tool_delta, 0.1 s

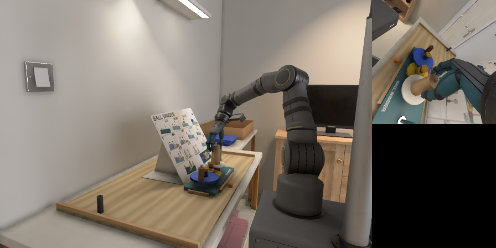R 129 256 1002, 0 100 0, -69 0 -72, 46, tips 13 10 105, 20 68 105, 5 69 105. Base. Camera 391, 0 15 99, 100 -1 0

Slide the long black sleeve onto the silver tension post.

R499499489500500500501t500500500i500500500m500500500
